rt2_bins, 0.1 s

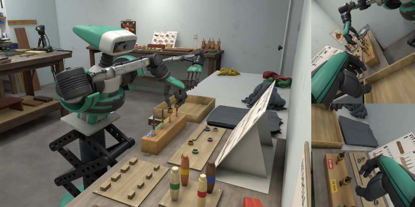R 474 -26 158, -1 1 -100, 68 73 0, 29, tips 15 25 124, 24 69 125, 6 69 125, -10 40 66, -21 39 60. L 427 291 150, 3 -34 -94, -8 94 -34, 34, tips 15 -22 125, 21 -71 125, 4 -71 126, -12 -72 122, -27 -74 109. Base. Camera 901 -1038 524, -43 84 -32, 89 45 0

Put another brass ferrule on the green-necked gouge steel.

0 143 120 116 127 127 116 177 128 128 128 128 128 128 128 128 128 128 128 128 128 128 128 128 128 128 128 128 128 164 128 128 128 128 128 128 128 128 128 128 128 128 128 128 128 128 128 128
